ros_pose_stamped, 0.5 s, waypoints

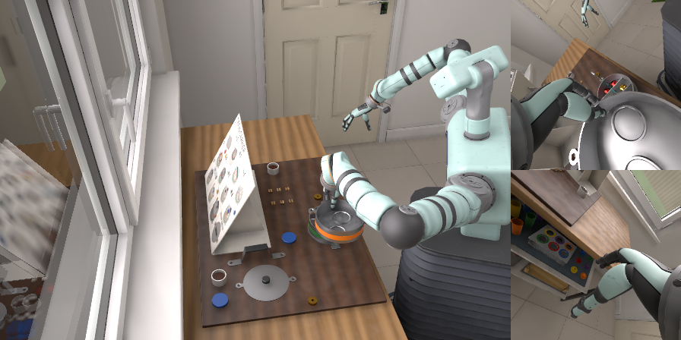R 430 -462 868, 0 0 -100, 97 25 0, 81, tips 13 -10 103, 18 89 104, 3 90 105. L 424 187 1003, -6 15 -99, -37 92 16, 0, tips 14 -36 104, 18 -43 104, 3 -43 105. Base. Camera 280 1259 1954, 26 -75 -61, -95 -30 -4
right_pose: {position: {x: 0.4296, y: -0.4623, z: 0.8675}, orientation: {x: -0.610, y: -0.792, z: -0.001, w: 0.002}}
right_gripper: {position: 0.0806}
right_thumb: {thumb_x: 0.0126, thumb_y: -0.0104, thumb_z: 0.1033}
right_index: {index_x: 0.0178, index_y: 0.0890, index_z: 0.1043}
right_middle: {middle_x: 0.0034, middle_y: 0.0896, middle_z: 0.1053}
left_pose: {position: {x: 0.4238, y: 0.1866, z: 1.0032}, orientation: {x: 0.190, y: -0.979, z: -0.078, w: 0.015}}
left_gripper: {position: 0.0000}
left_thumb: {thumb_x: 0.0140, thumb_y: -0.0357, thumb_z: 0.1042}
left_index: {index_x: 0.0177, index_y: -0.0431, index_z: 0.1043}
left_middle: {middle_x: 0.0033, middle_y: -0.0425, middle_z: 0.1052}
base: {forward: 0.0000, left: 0.0000, turn_left: 0.000}

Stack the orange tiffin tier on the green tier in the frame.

right_pose: {position: {x: 0.4294, y: -0.4622, z: 0.8677}, orientation: {x: -0.610, y: -0.792, z: -0.001, w: 0.002}}
left_pose: {position: {x: 0.4156, y: 0.1290, z: 1.0573}, orientation: {x: 0.007, y: -0.997, z: -0.083, w: 0.000}}
left_thumb: {thumb_x: 0.0217, thumb_y: -0.0803, thumb_z: 0.0659}
left_index: {index_x: 0.0149, index_y: -0.0145, index_z: 0.0831}
left_middle: {middle_x: 0.0049, middle_y: -0.0241, middle_z: 0.0931}
base: {forward: 0.0000, left: 0.0001, turn_left: 0.000}
